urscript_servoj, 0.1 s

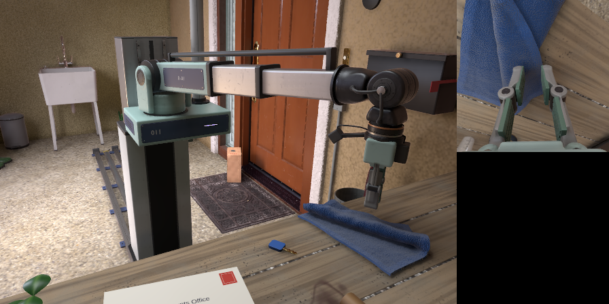R joints -15 94 160 176 0 -94 -16, 816 207 964, 0 0 -100, -51 86 0, 21. Torso joints 648. Base. Camera 1232 -344 1291, -84 43 -34, 45 89 0
servoj([-0.2640, 1.6372, 0.160, 0.176, -0.0013, -1.6402, -0.2743])
rq_move(198)
set_torso([0.648])
set_base([0.000, 0.000, 0.0000])

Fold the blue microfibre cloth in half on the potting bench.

servoj([-0.2951, 1.6327, 0.181, 0.197, 0.0015, -1.6330, -0.4390])
